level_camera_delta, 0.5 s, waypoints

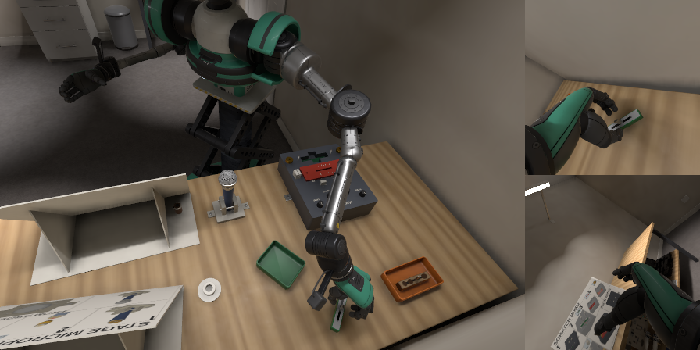R -539 531 795, 49 -16 -86, -87 0 -50, 96, tips 15 -12 123, 21 106 124, 4 106 125, -13 107 122, -28 104 102. L 251 687 191, -1 100 -1, -91 -1 41, 34, tips 15 -22 124, 24 -71 125, 6 -71 125, -10 -40 66, -21 -39 59. Base. Camera 744, 6 76 65, 100 -8 0

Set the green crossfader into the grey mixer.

L503531501500501500495t500496500i500503500m500503500r499500500l500500500 B500500500
